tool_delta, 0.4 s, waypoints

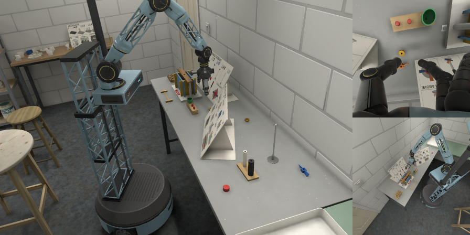R 108 887 1781, -1 100 1, -6 -1 100, 42, tips 0 -37 175, 30 124 157, 0 28 177, -30 122 159. Base. Camera 1034, -6 52 85, 99 11 0

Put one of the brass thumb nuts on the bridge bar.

R481455564501499477502t500503501i500501499m500505501r500502498
